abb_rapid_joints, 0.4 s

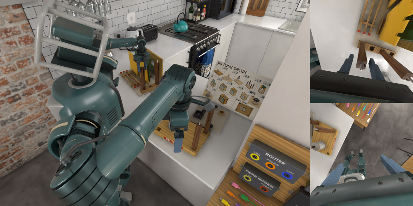R joints 149 47 -118 110 -48 95 -125, 357 -207 439, 0 0 -100, 0 -100 0, 110. L joints 87 114 -87 103 -88 90 -66, 231 594 213, -1 -1 -100, 82 57 -1, 46. Torso joints 492. Base. Camera 280 -595 899, 3 76 -65, 100 -4 0
T_ROB_R: MoveAbsJ [149.3,46.5,-118.3,109.6,-48.4,95.2,-125.2], vmax, fine, tool0;
T_ROB_R: g_MoveTo 110.0;
T_ROB_L: MoveAbsJ [86.6,114.2,-87.3,103.5,-88.5,89.8,-65.8], vmax, fine, tool0;
T_ROB_L: g_MoveTo 46.1;
Set_torso [491.7];
Set_base [0.0,0.0,0.0];

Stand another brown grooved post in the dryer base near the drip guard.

T_ROB_R: MoveAbsJ [149.5,46.3,-118.1,109.0,-48.1,95.7,-125.4], vmax, fine, tool0;
T_ROB_L: MoveAbsJ [85.9,114.1,-89.8,103.5,-89.0,86.6,-65.8], vmax, fine, tool0;
Set_torso [487.8];
Set_base [0.2,0.0,0.0];
